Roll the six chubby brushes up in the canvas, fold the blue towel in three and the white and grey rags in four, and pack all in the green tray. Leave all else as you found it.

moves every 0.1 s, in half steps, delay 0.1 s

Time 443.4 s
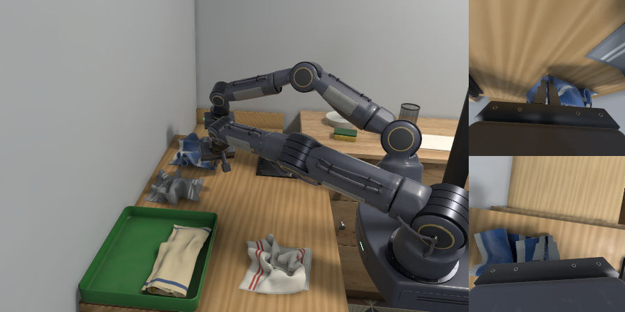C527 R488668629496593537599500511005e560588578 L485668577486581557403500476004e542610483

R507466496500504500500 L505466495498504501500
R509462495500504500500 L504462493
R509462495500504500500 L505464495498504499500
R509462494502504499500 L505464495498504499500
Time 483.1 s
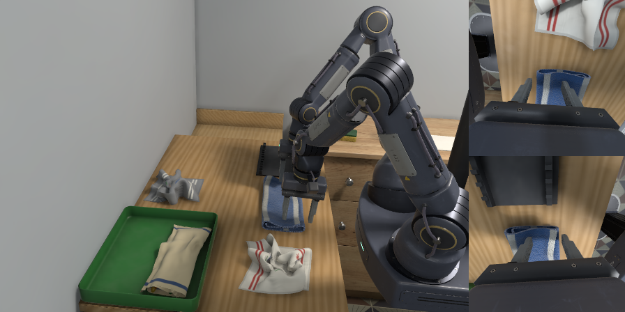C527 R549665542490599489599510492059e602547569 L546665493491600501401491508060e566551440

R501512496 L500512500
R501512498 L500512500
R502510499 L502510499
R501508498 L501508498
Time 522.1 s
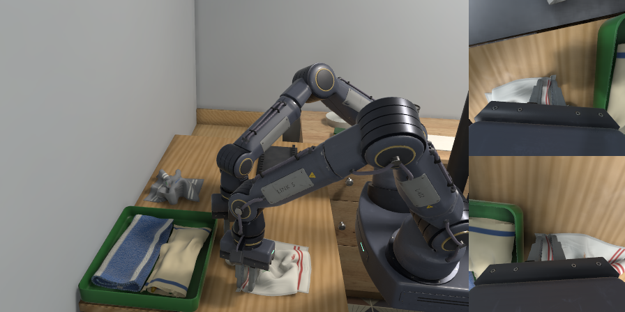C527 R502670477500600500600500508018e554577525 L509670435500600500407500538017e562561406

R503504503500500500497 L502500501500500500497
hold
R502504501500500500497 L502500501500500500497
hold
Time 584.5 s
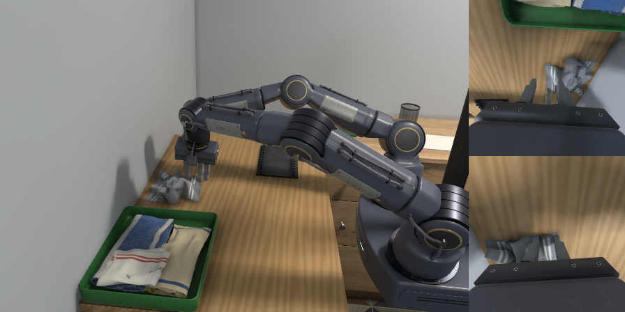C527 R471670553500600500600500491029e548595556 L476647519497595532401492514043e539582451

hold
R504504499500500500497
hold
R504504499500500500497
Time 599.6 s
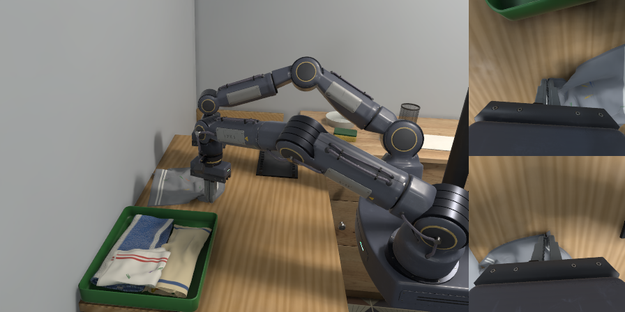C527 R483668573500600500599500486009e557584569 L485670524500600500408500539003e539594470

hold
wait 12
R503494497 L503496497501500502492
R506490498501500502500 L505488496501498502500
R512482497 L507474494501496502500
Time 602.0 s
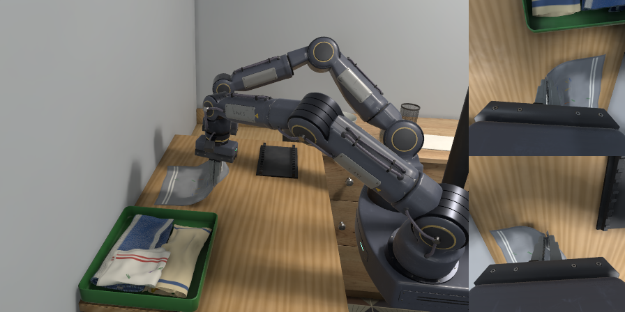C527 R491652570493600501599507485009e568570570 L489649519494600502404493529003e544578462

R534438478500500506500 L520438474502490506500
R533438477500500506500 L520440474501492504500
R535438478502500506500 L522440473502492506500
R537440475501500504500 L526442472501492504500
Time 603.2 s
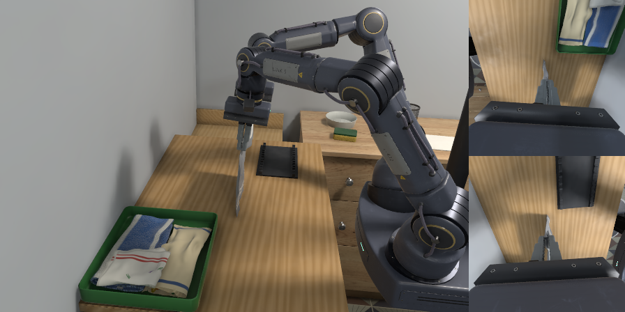C527 R515618556490599501598511485009e597548566 L508615503490599501402490515003e563553443

R562472477498500494500 L560472475500498494500
R565482480498500494500 L565482480500498494500
R568490484500500492500 L568490482498500492500
R569498486500500492500 L568498484498500492500
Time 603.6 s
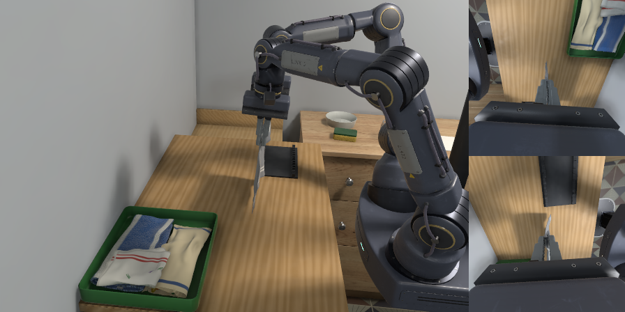C527 R528613551493600501599507485009e607544565 L521610498494600501401494514003e571548436

R569500486498500492500 L567500486500500492500
R569500486498500494500 L569500486500500494500
R569500486498500494500 L569500486498500494500
R569500486500500492500 L571500485498500492500
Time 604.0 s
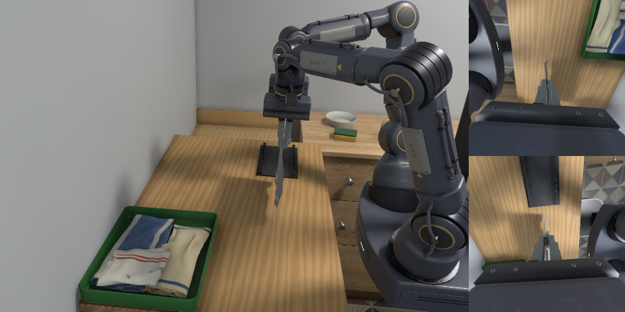C527 R542614548498600500599502485009e617543565 L534610495499600500401499514003e578545431

R567500486500500492500 L567500486500500492500
R561500488498500492500 L561500488500500492500
R555500489498500494500 L555500487
R537500492 L539500491499500496500
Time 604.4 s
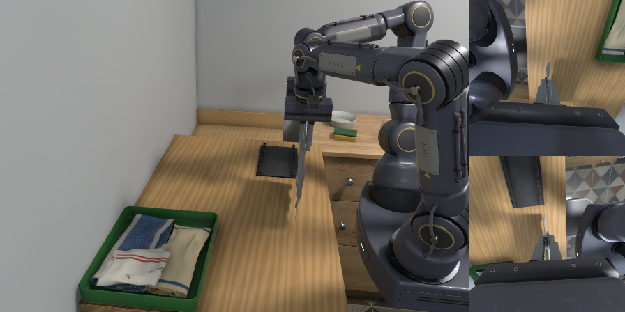C527 R555614545503600499599496485009e627542565 L548611492504600500401504514003e584542426

R523500494 L523500494
R512498497499500498500 L512500497
hold
hold
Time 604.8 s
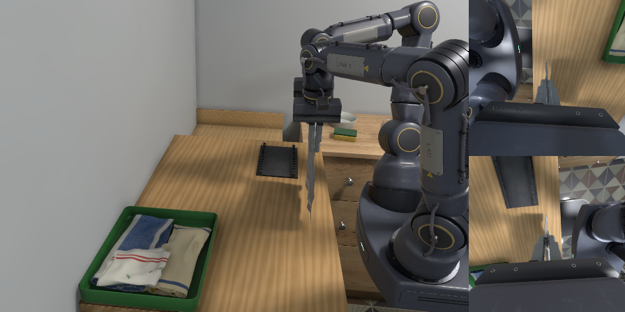C527 R559614544505600499599495485009e631542565 L552611491505600499401505514003e587542424

R502500499
hold
hold
hold
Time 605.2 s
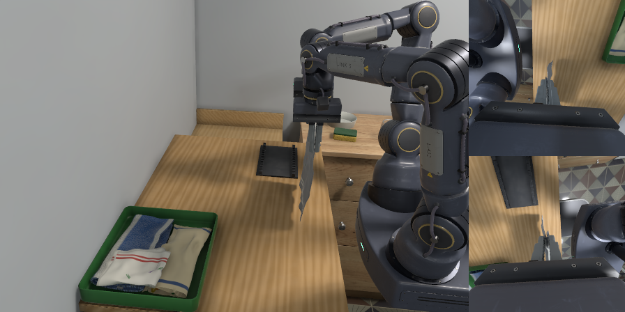C527 R559614544505600499599495485009e631542565 L552611491505600499401505514003e587542424

hold
hold
hold
hold
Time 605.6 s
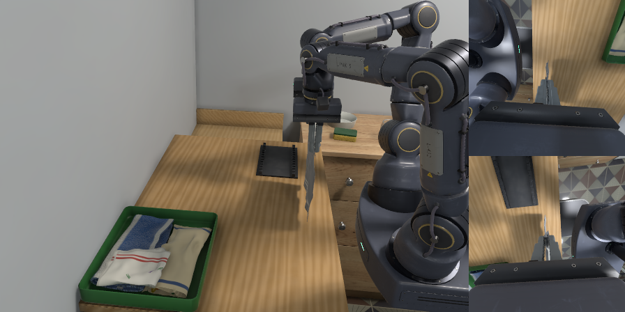C527 R559614545505600499599495485009e631542565 L552611491505600499401505514003e587542424

hold
hold
hold
hold
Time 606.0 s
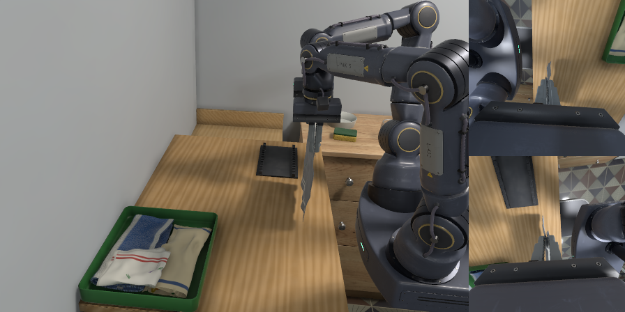C527 R559614545505600499599495485009e631542565 L552611491505600499401505514003e587542424

hold
hold
hold
hold
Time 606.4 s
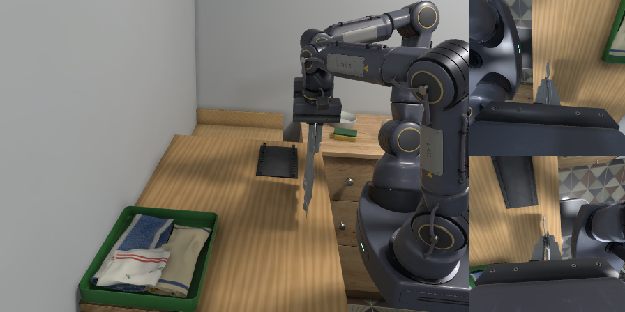C527 R559614545505600499599495485009e631542565 L552611491505600499401505514003e587542424

hold
R502500499 L502502499
R500504500 L500504500499500498500
R496510499499500498500 L496510501499500496500
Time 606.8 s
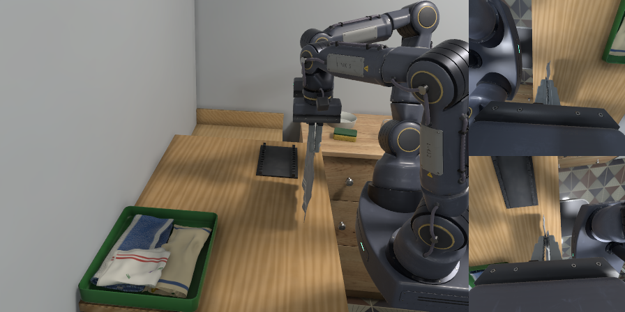C527 R559614545505600499599495485009e631542565 L552611491505600499401505514003e587542424

R494516500501500496500 L494514500
R490518501501500496500 L490520501501500496500
R484518502499500496500 L484520500501500496500
R476518502499500496500 L476518502499500496500
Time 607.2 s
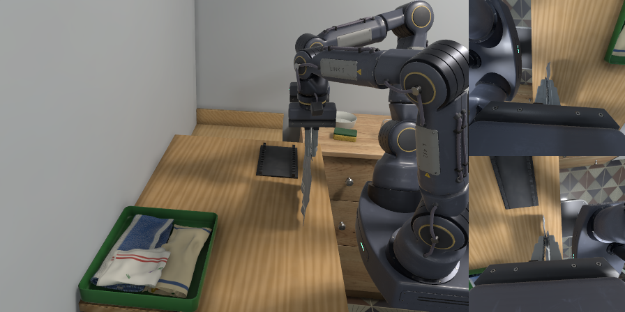C527 R557618545508600499599492485009e627542565 L549615492508600499401508514003e584542425

R468518503499500496500 L468516505499500496500
R466516503499500496500 L464514504
R464514504 L464516504499500496500
R464516504 L466518503
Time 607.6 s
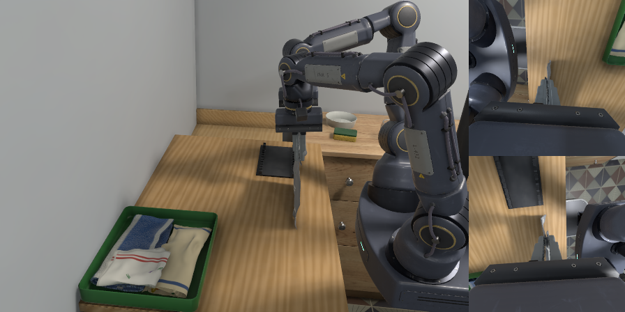C527 R549622546511599498598489485009e616543565 L541619493511599498402512514003e577545430

R462522506502500499500 L462522504
R462524504 L462524504
R462526504 L462526504
R460526505 L462528504501500502500
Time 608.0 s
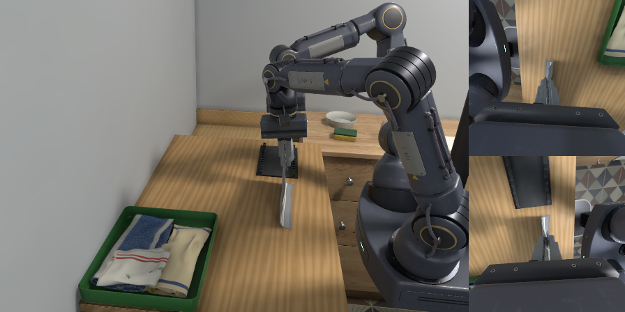C527 R541627547512599498598488485009e606545566 L533624494512599498402512515003e571548433

R460528505499500502500 L462528504
R462528504 L460528505
R462528504501500502500 L460528505501500502500
R462528504501500504500 L462528504501498504500
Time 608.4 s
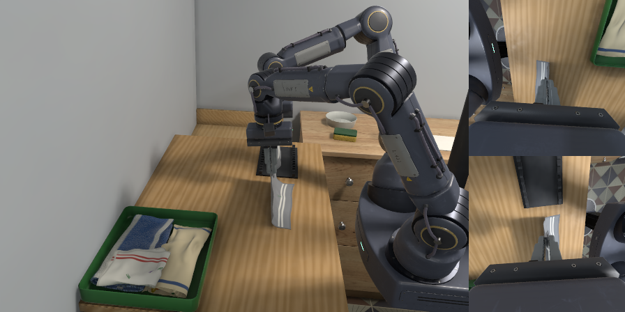C527 R532633548511599498598489485009e597548566 L524630495511599498402511515003e565552437

R464526504 L464528504502498506500
R466526503502500506500 L464528504502500506500
R468526503502500506500 L466528503
R468526503502500506500 L466528503501500504500
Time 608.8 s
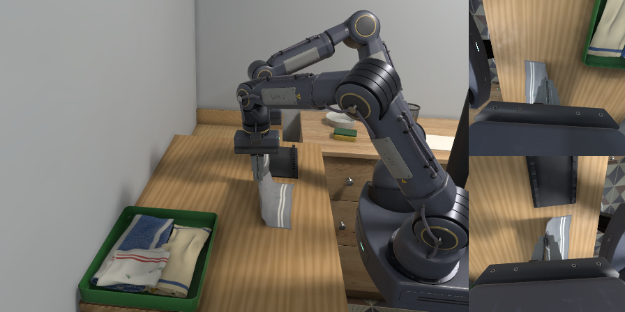C527 R525638549508600499599491485009e592550566 L517636496508600499401508514003e561554439

R468526505500500506500 L466528503502500506500
R468526505500500506500 L466528503502500506500
R466526505502500506500 L466528505502500506500
R466526503502500506500 L466528505500500506500
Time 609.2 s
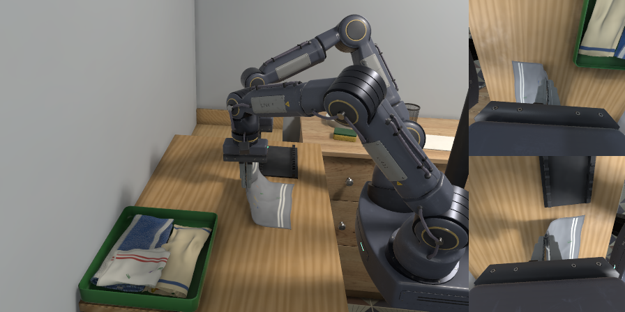C527 R518644551505600499599495485009e586553566 L510642497505600500401505514003e557558441

R468526503502500506500 L466526503500500506500
R472522503 L469524502502500506500
R476520502501500504500 L474520503
R484514500 L482514501501500504500
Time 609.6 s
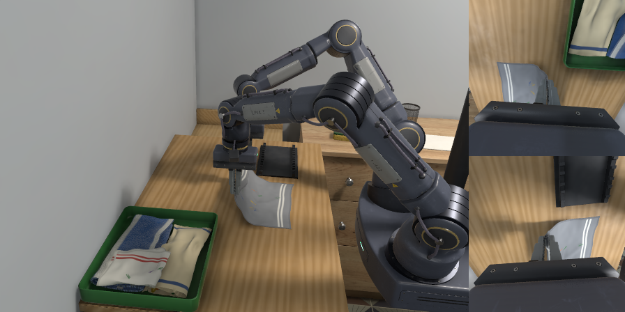C527 R510650551501600500599499485009e579557566 L502648499501600500401501514003e552563445

R490508501 L490508501
R498502501501500502500 L498504499
hold
hold
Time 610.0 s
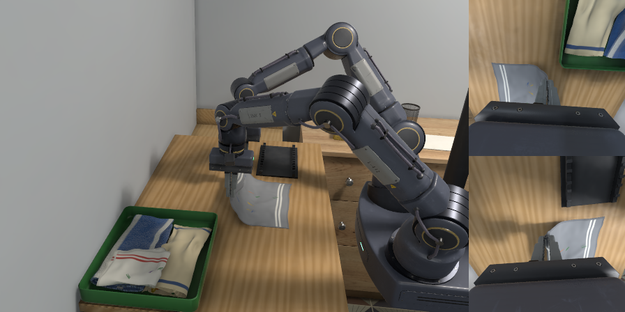C527 R509652552500600500599500485009e578558566 L500649499500600500401500514003e551564445

R501498498
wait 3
R506498498 L506498498
R510500499 L510500499
R516500500501500502500 L518502499501500502500
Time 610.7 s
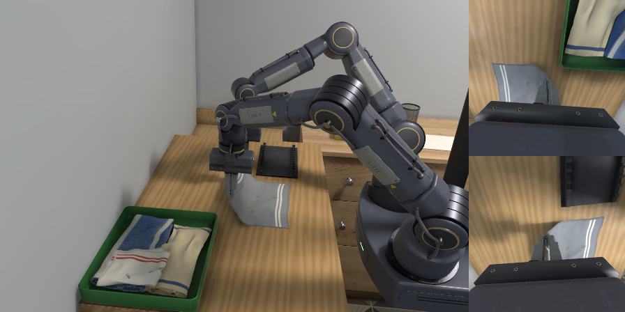C527 R509652552500600500599500485009e578558566 L501649499500600500401500514003e551564445

R524502498499500504500 L526504497501500504500
R531502498499500504500 L532504497
R534504497501500504500 L536504496499500504500
R534506497501500504500 L538508496499500504500
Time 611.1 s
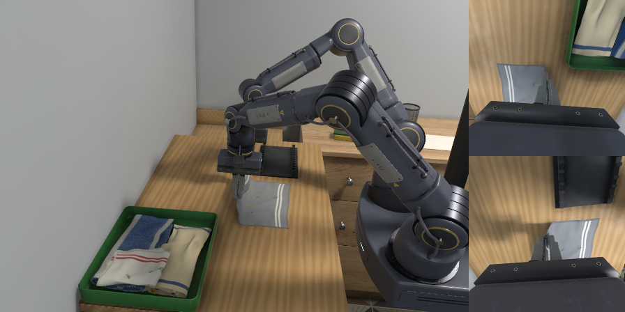C527 R514652551498600500599502485009e582556566 L506650498498600501401498515003e554561444

R534508495501500504500 L538508494501500504500
R534508495 L536510494
R533508493501500502500 L536512494501500502500
R534508495501500504500 L536512494501500504500
